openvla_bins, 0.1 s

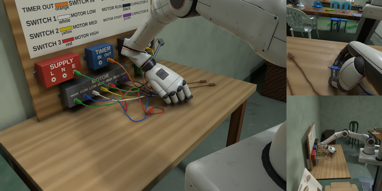R 163 16 1005, 43 63 65, 56 37 -74, 0, tips 24 52 153, 26 79 156, 9 62 90, -14 59 81, -31 59 73. Base. Camera 497, -4 -88 -48

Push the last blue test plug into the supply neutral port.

128 128 128 128 128 128 0 128 128 128 128 127 128 128 128 128 128 128 128 128 128 128 128 128 128
